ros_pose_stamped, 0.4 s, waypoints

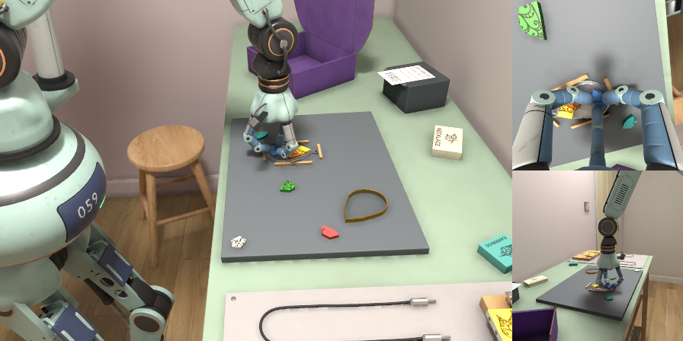R 383 228 26, -1 0 -100, -74 67 1, 17, tips 0 -17 133, 14 8 133, -14 8 133. Base. Camera 559 -568 570, -22 78 -59, 97 23 -6
pose: {position: {x: 0.3832, y: 0.2282, z: 0.0260}, orientation: {x: 0.408, y: -0.913, z: -0.002, w: 0.006}}
gripper: {position: 0.0169}
thumb: {thumb_x: 0.0000, thumb_y: -0.0170, thumb_z: 0.1328}
index: {index_x: 0.0144, index_y: 0.0078, index_z: 0.1327}
middle: {middle_x: -0.0139, middle_y: 0.0077, middle_z: 0.1328}
base: {forward: 0.0000, left: 0.0000, turn_left: 0.000}

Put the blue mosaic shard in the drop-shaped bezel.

pose: {position: {x: 0.3814, y: 0.2270, z: 0.0223}, orientation: {x: 0.408, y: -0.913, z: -0.002, w: 0.006}}
gripper: {position: 0.0020}
thumb: {thumb_x: 0.0000, thumb_y: -0.0141, thumb_z: 0.1313}
index: {index_x: 0.0081, index_y: 0.0047, index_z: 0.1288}
middle: {middle_x: -0.0070, middle_y: 0.0056, middle_z: 0.1288}
